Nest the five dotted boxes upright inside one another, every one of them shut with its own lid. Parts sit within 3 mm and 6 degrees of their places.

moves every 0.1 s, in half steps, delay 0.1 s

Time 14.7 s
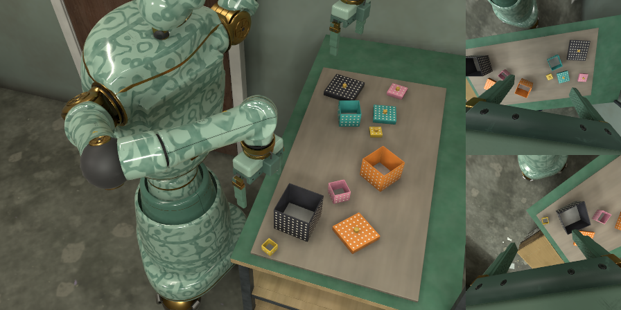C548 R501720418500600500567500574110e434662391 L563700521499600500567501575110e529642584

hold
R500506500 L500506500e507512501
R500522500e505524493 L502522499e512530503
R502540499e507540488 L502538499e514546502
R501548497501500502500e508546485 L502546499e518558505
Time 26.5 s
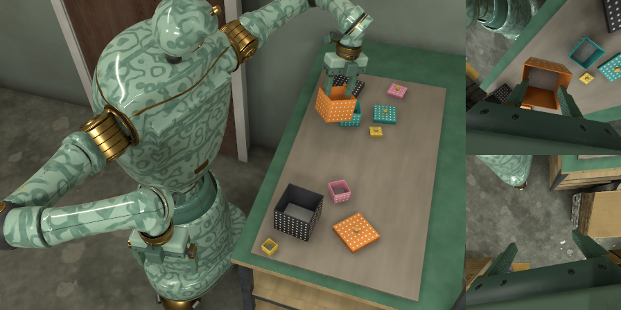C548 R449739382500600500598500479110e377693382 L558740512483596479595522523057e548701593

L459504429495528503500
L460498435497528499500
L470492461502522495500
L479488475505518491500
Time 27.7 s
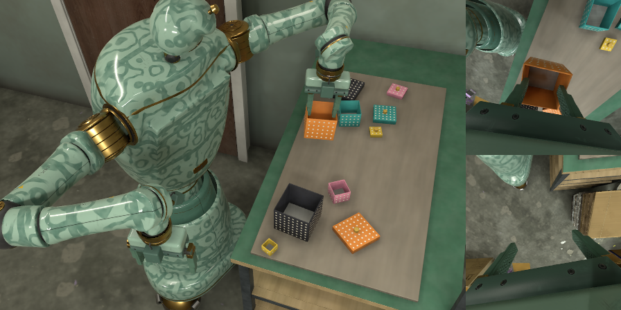C548 R449740382500600500598500479110e377694382 L546738494492599494599507488057e563700566

L498492501505504491500
L501496502504504494500e498480496
L503496501505502496500
hold
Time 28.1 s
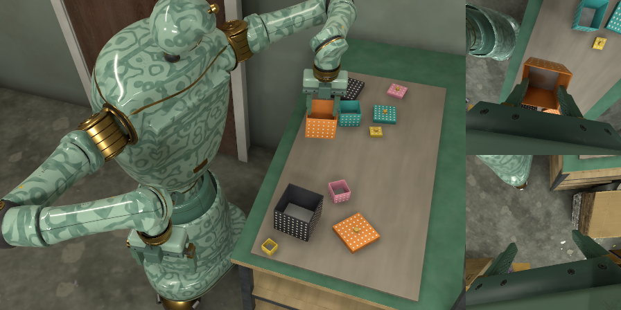C548 R449740382500600500598500479110e377693382 L546736494499600499599501484057e563694563

L498496501501500497500
hold
hold
hold
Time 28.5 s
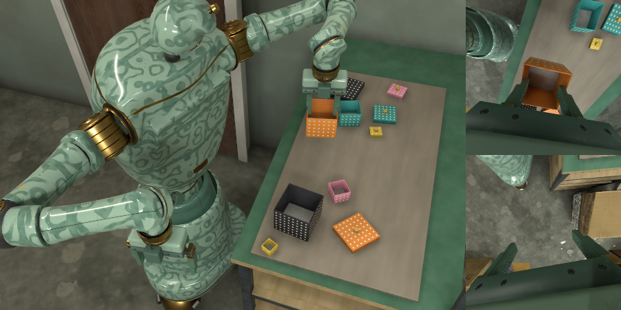C548 R449740382500600500598500479110e377693382 L546736494500600500599500484057e563694563

hold
L504498503500498500500
L508498507500496500500
L511496510501494497500
L514494515501492497500e494488516
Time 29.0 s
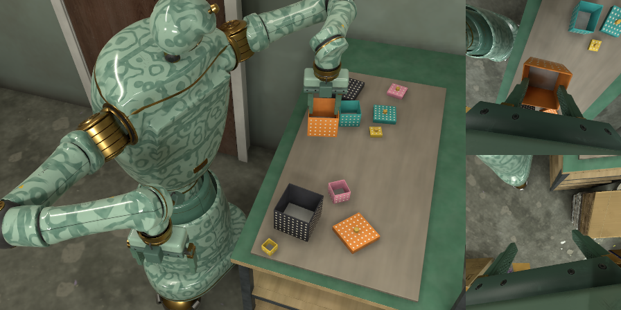C548 R449740382500600500598500479110e377693382 L548736495501600500599499487057e562694564

L518492520501490497500e488488526
L522490523501488497500e489490528
L526488527501486497500e486488531
L528488531499484498500e483490535
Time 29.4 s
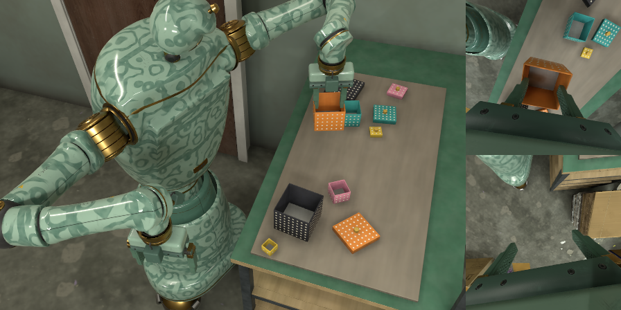C548 R449740383500600500598500479110e377693382 L552734499502600501600498495057e561692568

L530488534496482497500e480492541
L530490539496482497500e478494542
L531490541497480499500e478498542
L529492542495478503500e477508544
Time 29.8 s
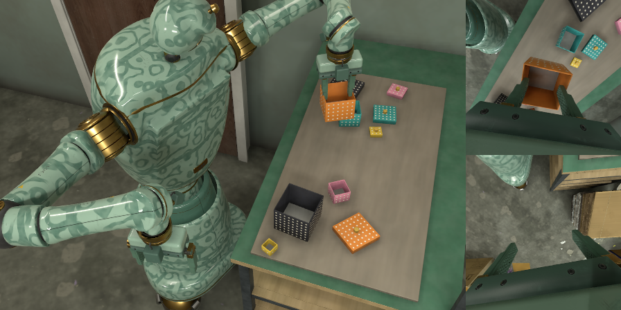C548 R449740383500600500598500479110e377693382 L559732508504600499599497511057e555690580

L525494543493478503500e475514545
L523498542492478506500e476520543
L521502539490478507500e476530543
L516506534486480509500e474534539
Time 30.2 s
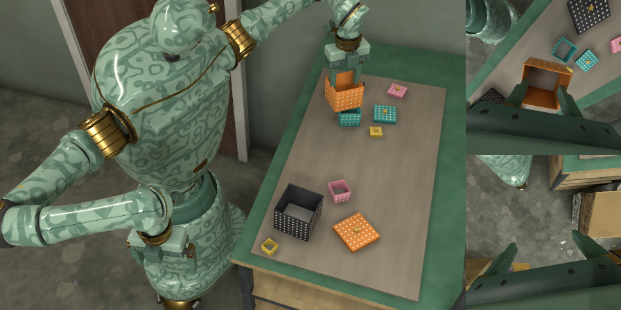C548 R449740383500600500598500479110e377693382 L565732517500600492596503527057e550695590

L512510530486482511500e478544533
L508514521485484514500e483550528
L504520509481488516500e485554520
L501522497479492517500
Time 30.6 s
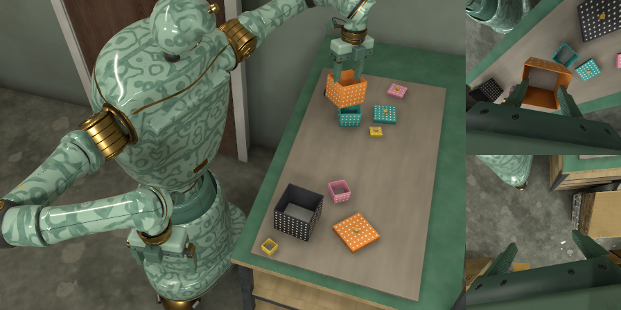C548 R449740382500600500598500479110e377693382 L566735521491597478591517537057e546706596

L496524487479496517500
Re500498500 L491522471479500517500e507578483
L485518456479504517500e518596467
L478518431475512521500e529598446
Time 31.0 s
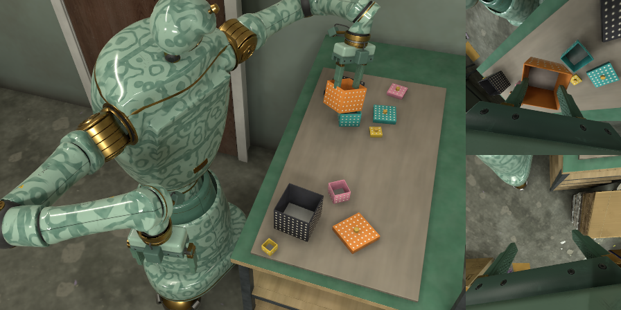C548 R449740383500600500598500479110e377693382 L565739517481592465587532536057e545717596

L473514411475520521500e538582431
L468502411480522514500e535556430
L465494417483524510500e533538431
L459488415486526507500e534526424
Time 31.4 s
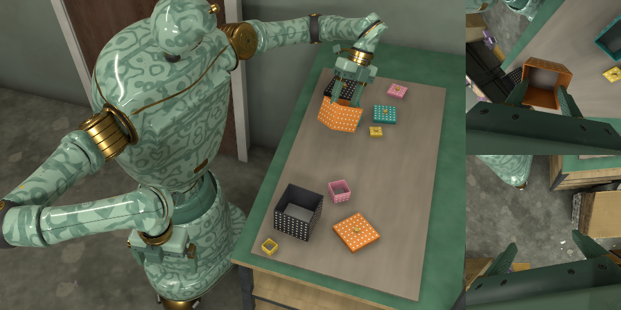C548 R449740382500600500598500479110e377693382 L560741500465583456587546518057e551729585

L457482414488528503500e534514419
L450474415491530500500e534500415
L446472420494532496500e534488413
L444470425497530493500e530474415
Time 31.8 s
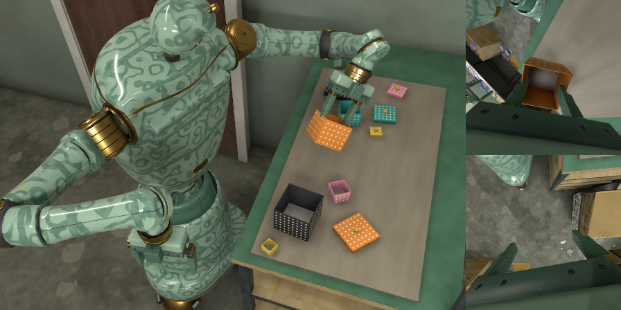C548 R449740382500600500598500479110e377693382 L548736479453579461587548492057e561731561

L443470432497530490500e526464416
L445470440500530487500e521454419
L449474449503526483500e516444422
L451476457506524480500e511440430
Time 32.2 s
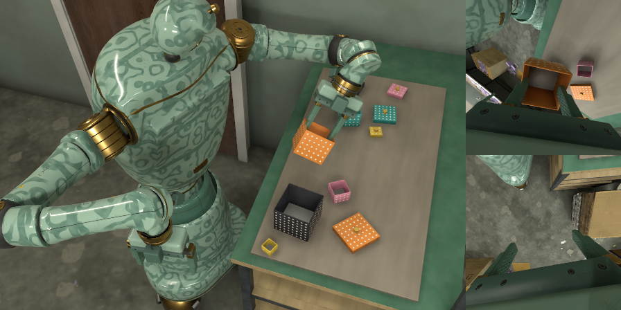C548 R449740382500600500598500479110e377693382 L536731466454585473588539473057e566721543

L453478463507522479500e505434436
L460482468507520477500e499432443
L466484474508518476500e495432447
L473488480508514476500e491434453
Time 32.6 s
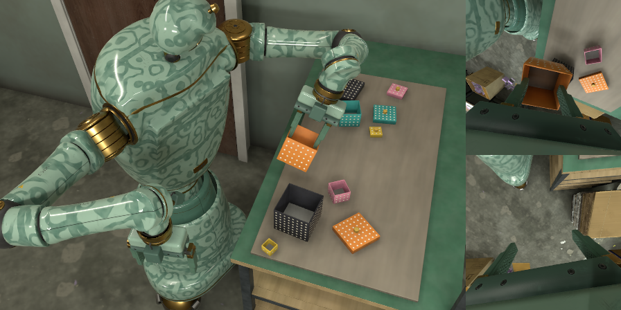C548 R449740382500600500598500479110e377693382 L528727459465592484588527462057e566710532

L479488484508512476500e487436460
L484490490508510476500e484440468
L489490492507508479500e483442473
L492492493506506480500e483448479
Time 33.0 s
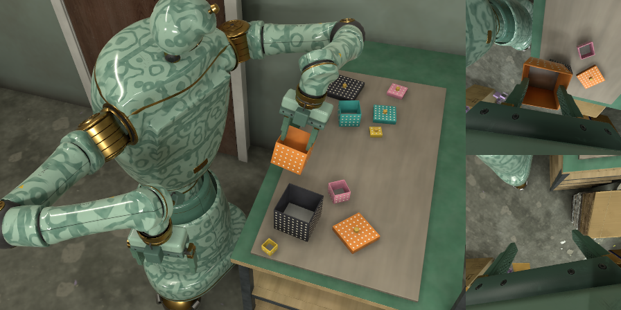C548 R449740382500600500598500479110e377693382 L524725456483598494589512455057e563692522

L496494495507504481500e484458481
L498494496506502484500e484460485
L499494498505502487500
L500494500504502489500
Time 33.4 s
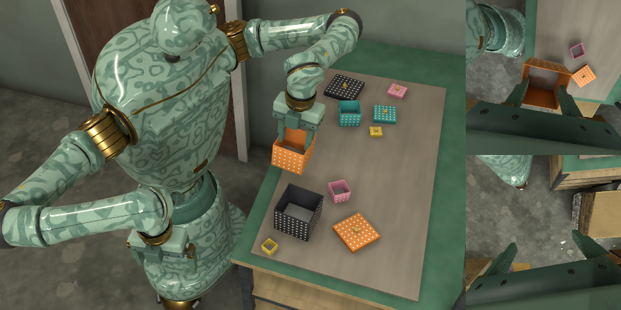C548 R449740382500600500598500479110e377693382 L524724455495600499589504454057e560685519

L501496497501500493500e491480495
L502498499500500496500
hold
hold
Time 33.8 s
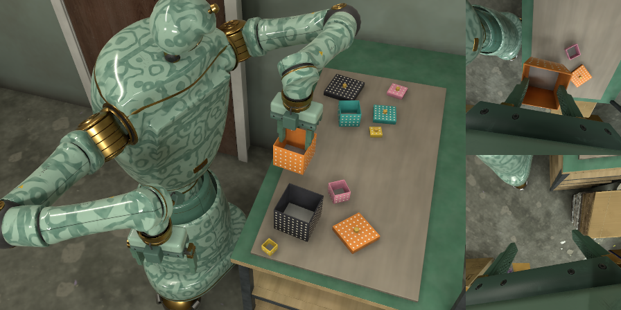C548 R449740382500600500598500479110e377693382 L524724454500600500588500453057e558681517

L498498501
L498498501
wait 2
L500502496
R498498501 L499508485
L500518467
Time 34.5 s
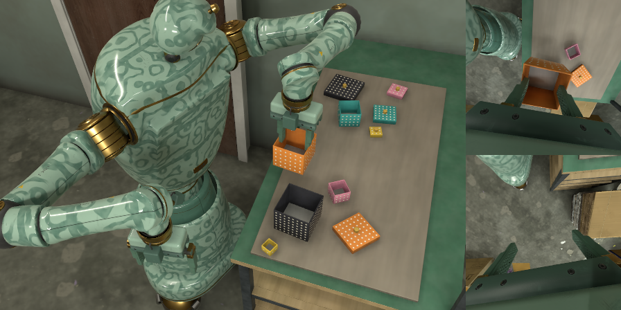C548 R449740383500600500598500479110e377693382 L524724453500600500588500453057e558682516

L502530448
R500498500 L503538437
L501542433
L502542444499500498500
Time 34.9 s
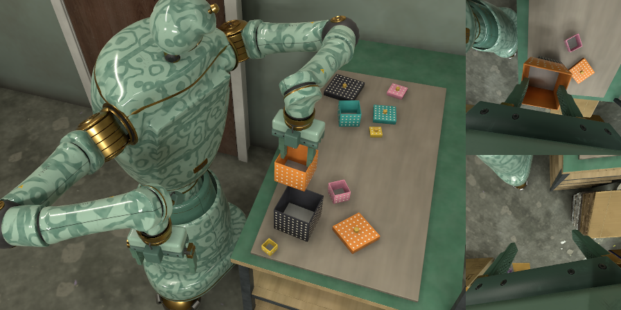C548 R449740382500600500598500479110e377693382 L525731442499600500588501453057e554688505

L500542462
L499536480
L501524493
L500512500
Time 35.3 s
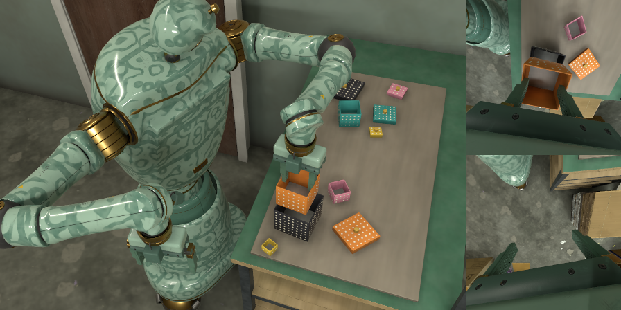C548 R449740382500600500598500479110e377693382 L525740434500600500588500453057e553693500

hold
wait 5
R499498503
hold
hold
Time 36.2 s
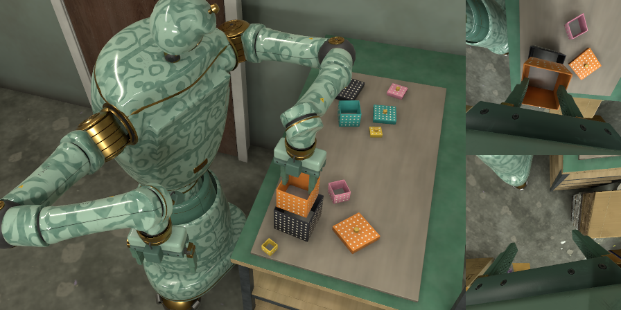C548 R449739383500600500598500479110e377693382 L525741434500600500588500453057e553694500

hold
L503502505
L506508513
L505522515500502500500
L504538513
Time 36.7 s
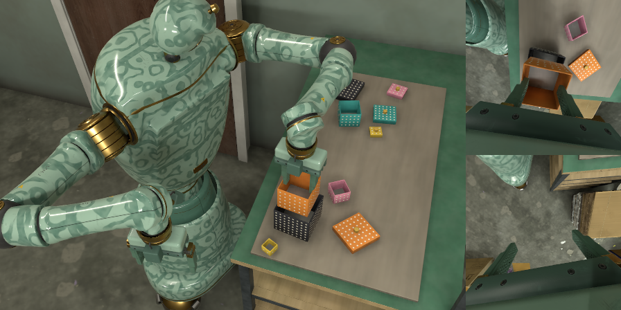C548 R449739383500600500598500479110e377693382 L526743436500600500588500452057e555696502

L503548507e509542505
L502554504
L500554500
L500554500
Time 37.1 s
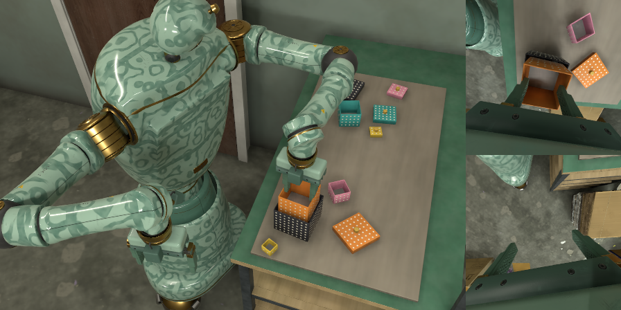C548 R449739383500600500598500479110e377693382 L526755437500600500588500452057e556705503

L500550500
L501544502
L499534503
L498524501
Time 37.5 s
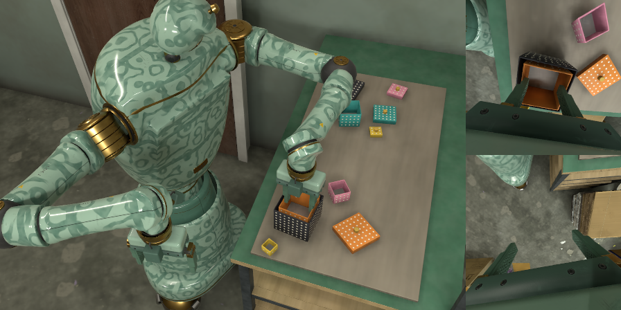C548 R449739383500600500598500479110e377693382 L527764437500600500588500452057e556710503

L500516500
L500510500
L500504500
hold
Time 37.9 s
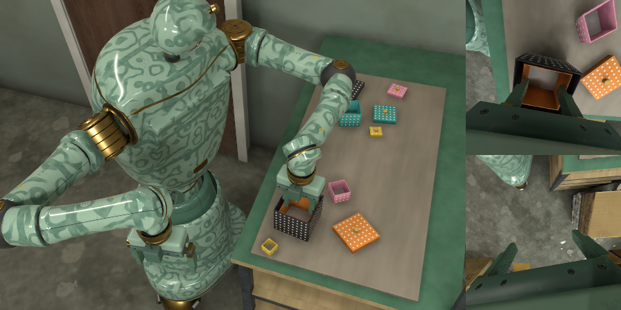C548 R449739383500600500598500479110e377693382 L527768437500600500588500452057e556713503

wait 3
L498500501500500500490
L498500501500500500490
hold
L501498502
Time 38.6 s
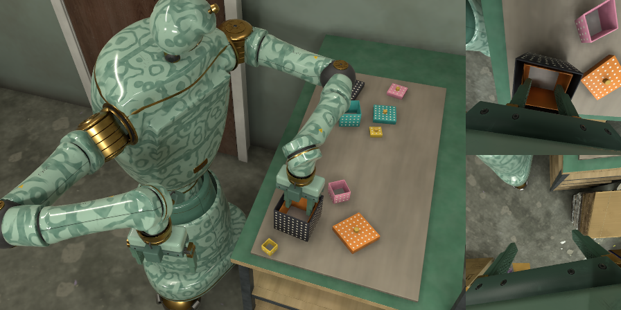C548 R449739383500600500598500479110e377693382 L526768437500600500588500452047e556713503

hold
hold
hold
R498498501498500501500 L498486501
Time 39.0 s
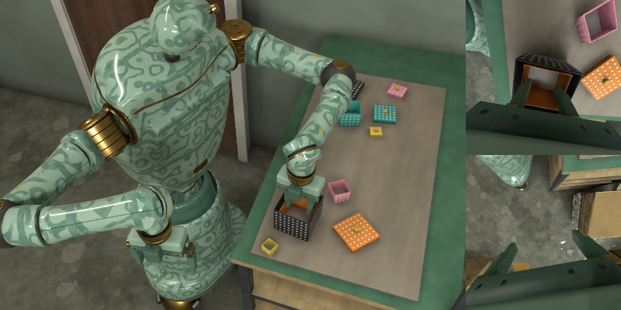C548 R449739383500600500598500479110e377693382 L527768437500600500588500452047e556713503

L498470501
L503446505
L509430514500498500495
L526442541500494500500
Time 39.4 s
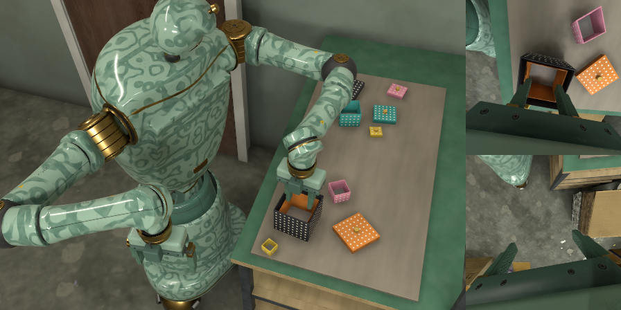C548 R448739383499600500598500479110e377693382 L527759438500600500588500452047e557709503

L545468570500490500494
L557488586500488500500e537498591
L561496590500488500494e532510595
L560502589503488501500e525506599
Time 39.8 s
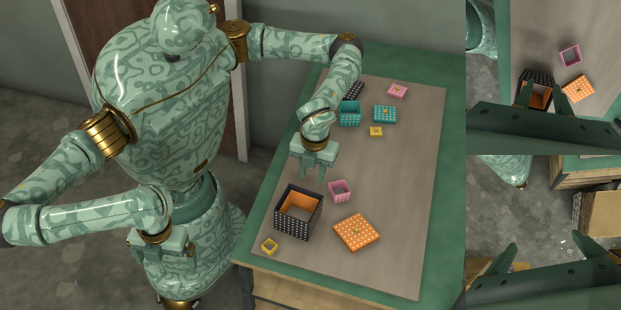C548 R448739383499600500598500479110e377693382 L539753455501600499592499460031e565704523

L560502589503486501500
L561502590502486499500
L560502589502488499500
L559502589502488499500
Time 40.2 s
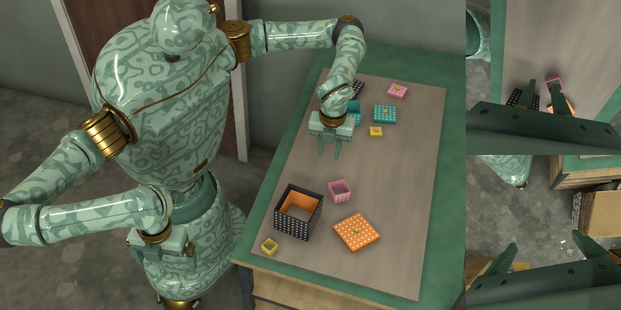C548 R448739383500600500598500479110e377693382 L552753474500600500595500469031e567704545

L557502590502488499497
L555500596502488499500
L551500597500486500500
L544502596500486500500
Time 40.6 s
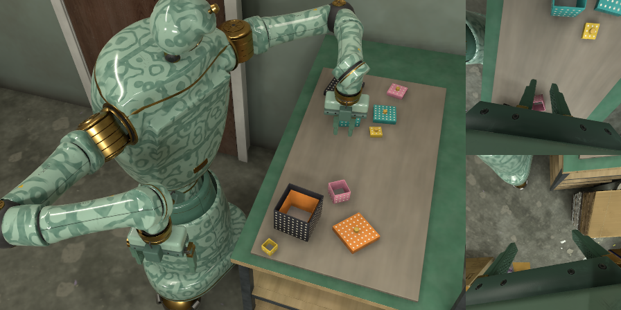C548 R448739383500600500598500479110e377693382 L562753492500600500597500477028e564705562

L541502600502488499500
L535500601502488499500
L529500602502486499500
L523500600502488499500
